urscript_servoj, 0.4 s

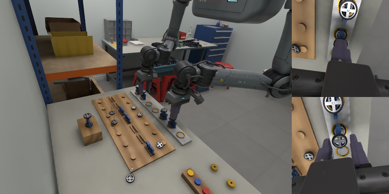R joints -12 17 -40 113 57 -96 73, 284 -159 58, 0 -1 -100, -100 -5 0, 38. L joints -14 10 -34 113 10 -96 -65, 288 91 68, 0 0 -100, -100 1 0, 0. Torso joints 567. Base. Camera 702 441 481, -49 -69 -53, -84 53 9
servoj([-0.2012, 0.3028, -0.6920, 1.9727, 0.9924, -1.6774, 1.2716]) # right
rq_move(152) # right
servoj([-0.2368, 0.1821, -0.5950, 1.9762, 0.1727, -1.6781, -1.1321]) # left
rq_move(255) # left
set_torso([0.567])
set_base([0.000, 0.000, 0.0000])

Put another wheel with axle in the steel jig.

servoj([-0.1658, 0.3335, -0.7201, 1.9962, 0.9855, -1.7217, 1.3125]) # right
servoj([-0.2187, 0.1591, -0.5548, 1.9768, 0.1561, -1.7073, -1.1767]) # left
rq_move(212) # left
